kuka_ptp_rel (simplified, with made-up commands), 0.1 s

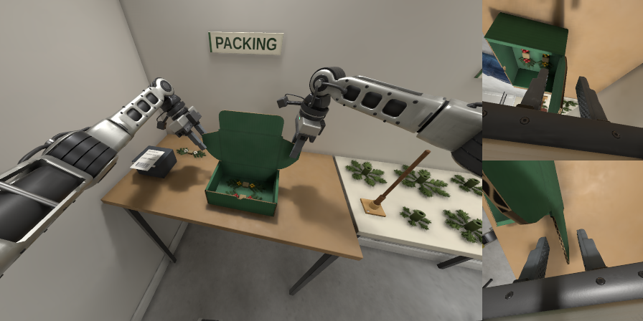R joints 88 31 -84 74 -87 87 -37, 543 -142 180, 2 16 -99, 99 -16 -1, 40. L joints 73 19 -47 37 85 -97 -86, 595 163 158, -9 -56 -83, 99 -17 0, 40. Torso joints 420. Base. Head 3 42. Camera 124 5 500, 74 4 -67, 6 -100 0

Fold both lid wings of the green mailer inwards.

R: GRIP(1.1)
L: GRIP(1.1)
